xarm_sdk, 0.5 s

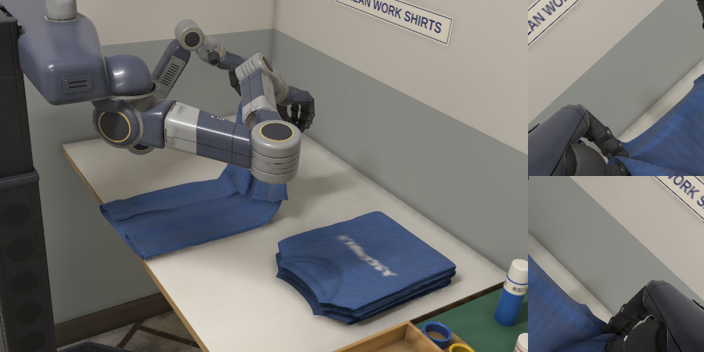R 556 -121 1060, 25 6 -97, 94 21 26, 0, tips 15 38 124, 21 53 126, 5 51 127, -12 47 122, -28 49 109. L 552 92 1060, 26 -6 -97, -94 20 -26, 0, tips 16 -38 124, 20 -52 126, 7 -52 126, -13 -47 122, -28 -49 109. Base. Camera -320 -1288 1692, 50 73 -47, 84 -53 7
right.set_servo_cartesian([556.3, -121.1, 1059.9, 165.1, -0.1, 102.3])
right.set_gripper_position(0)
right.move_thumb(15.4, 38.0, 124.1)
right.move_index(21.0, 52.5, 126.3)
right.move_middle(4.8, 51.3, 126.8)
right.move_ring(-12.3, 47.1, 121.9)
right.move_little(-28.0, 48.6, 108.8)
left.set_servo_cartesian([551.8, 91.8, 1059.8, -164.8, -0.1, -101.9])
left.set_gripper_position(0)
left.move_thumb(15.8, -38.1, 124.0)
left.move_index(20.5, -52.4, 126.0)
left.move_middle(6.9, -52.0, 125.8)
left.move_ring(-12.8, -47.0, 121.6)
left.move_little(-28.0, -49.0, 109.5)
base.move(0.0, 0.0, 0.0)

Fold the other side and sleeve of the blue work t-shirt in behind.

right.set_servo_cartesian([555.2, -121.5, 1060.8, 165.1, 0.0, 102.3])
right.move_thumb(20.6, 75.4, 103.2)
right.move_index(18.8, 27.6, 114.0)
right.move_middle(4.9, 37.8, 118.6)
right.move_ring(-12.5, 47.5, 121.3)
right.move_little(-27.9, 48.5, 108.7)
left.set_servo_cartesian([550.6, 92.0, 1060.5, -164.7, -0.1, -101.9])
left.move_thumb(19.9, -75.1, 103.7)
left.move_index(19.2, -29.5, 114.6)
left.move_middle(5.1, -39.6, 118.9)
left.move_ring(-12.6, -47.4, 121.6)
left.move_little(-27.9, -49.8, 109.5)
base.move(-1.2, -0.1, 0.0)
